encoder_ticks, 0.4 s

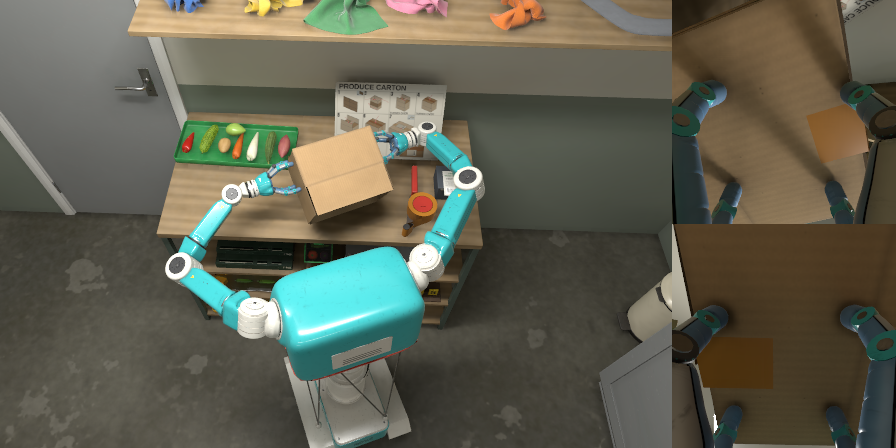R joints 88 74 -91 67 17 84 7, 534 -280 210, -6 100 0, -95 -6 31, 111, tips 0 -62 123, 62 0 123, 0 62 123, -62 0 123. L joints 68 51 -46 96 -33 35 27, 516 30 215, 7 -100 0, 100 7 0, 111, tips 0 62 123, 63 0 123, 0 -63 123, -61 0 123. Torso joints 322. Base. Camera -584 243 1642, 51 -17 -84, -32 -95 0
3053,2886,1012,2810,2246,3007,2133,111,0,-62,123,62,0,123,0,62,123,-62,0,123,2824,2626,1523,3141,1678,2446,2354,111,0,62,123,63,0,123,0,-63,123,-61,0,123,322,0,0,2048

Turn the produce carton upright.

3116,2899,900,2851,2304,2991,2566,110,0,-62,123,60,0,124,0,61,123,-62,0,122,2884,2669,1418,3143,1840,2418,2711,107,0,62,123,61,0,124,0,-58,123,-57,0,124,322,0,0,2048
